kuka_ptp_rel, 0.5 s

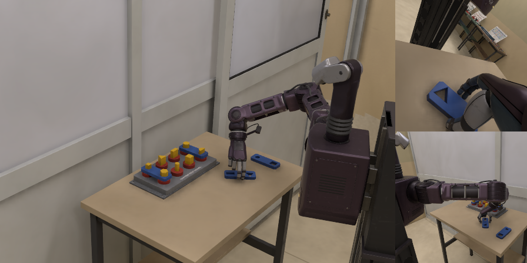R joints 93 81 -117 90 129 -74 -109, 346 -367 16, -1 0 -100, -25 97 0, 46, tips 13 10 105, 20 69 105, 5 68 105, -9 34 55, -18 32 50. Torso joints 601. Base. Camera 111 1399 1051, 20 -87 -44, -97 -24 5

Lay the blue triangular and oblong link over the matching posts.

PTP_REL {A1 -0.30, A2 -0.09, A3 -0.08, A4 -0.14, A5 0.08, A6 0.26, A7 -0.28}
GRIP(25.5)
SET_thumb({thumb_x 0.1, thumb_y 1.8, thumb_z 0.1})
SET_index({index_x 0.0, index_y -3.4, index_z 0.1})
SET_middle({middle_x 0.0, middle_y -3.7, middle_z 0.2})
